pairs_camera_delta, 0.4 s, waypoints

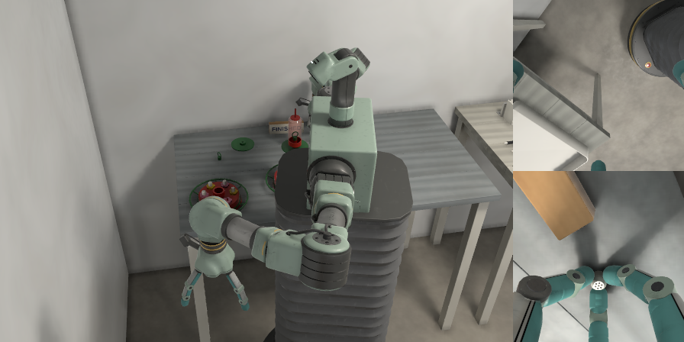R 264 -180 2421, 2 79 61, 83 -35 43, 12, tips 0 -14 147, 12 7 148, -13 7 147. L -93 284 1332, 2 79 61, 11 -61 79, 142, tips 0 82 147, 71 -41 147, -71 -41 147. Base. Camera 1352, -2 -79 -61

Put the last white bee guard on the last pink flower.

R: position x=+0 y=-5 z=-4 grip=-12 thumb thumb_x=+0 thumb_y=+6 thumb_z=-4 index index_x=-9 index_y=-5 index_z=-6 middle middle_x=+9 middle_y=-5 middle_z=-6 | L: position x=+0 y=+0 z=+0 rotation rx=+0.0 ry=+0.0 rz=+0.0 | base forward=+0 left=+0 turn_left=+0.0
